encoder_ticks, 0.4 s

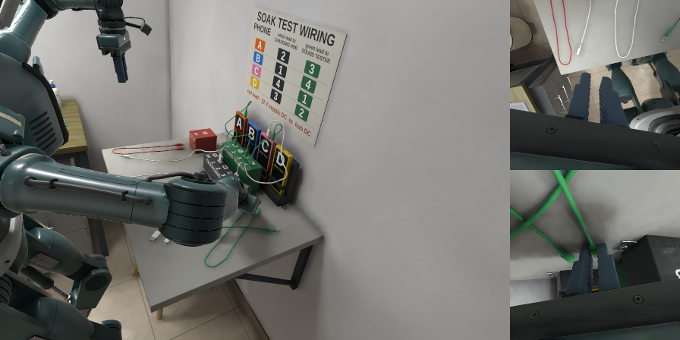R joints 90 37 -120 91 -124 26 48, 587 -133 16, 54 34 -77, -53 85 0, 8. L joints 141 61 -109 124 -58 95 -144, 328 232 312, 7 -4 -100, -43 -90 0, 13. Torso joints 413. Base. Camera 192 -689 606, 49 68 -55, 85 -51 14
3069,2472,681,3085,635,2342,2591,8,3650,2743,810,3462,1386,3129,409,13,413,0,0,2048

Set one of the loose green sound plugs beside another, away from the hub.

3159,2520,645,3133,719,2355,2550,0,3652,2741,811,3460,1389,3132,409,13,411,0,0,2048
